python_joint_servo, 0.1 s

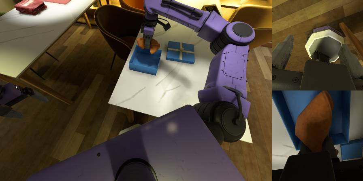R joints 107 51 79 85 -42 -115 20, 562 -295 907, 0 0 -100, 78 -63 0, 19. L joints 148 80 44 123 -37 -118 98, 399 338 912, 0 0 -100, 33 -94 0, 94. Torso joints 618. Base. Head -23 63. Camera 108 -25 1314, 42 -18 -89, -39 -92 0
right.servo_j([1.868, 0.892, 1.387, 1.482, -0.725, -2.006, 0.350])
right.gripper.move(0.019)
left.servo_j([2.588, 1.400, 0.773, 2.144, -0.640, -2.052, 1.719])
left.gripper.move(0.094)
torso.move(0.618)
base.move(0.000, 0.000, 0.000)
head.move(-0.401, 1.100)

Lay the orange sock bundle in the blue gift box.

right.servo_j([1.824, 0.901, 1.377, 1.502, -0.786, -1.936, 0.322])
right.gripper.move(0.017)
left.servo_j([2.587, 1.398, 0.773, 2.143, -0.640, -2.051, 1.718])
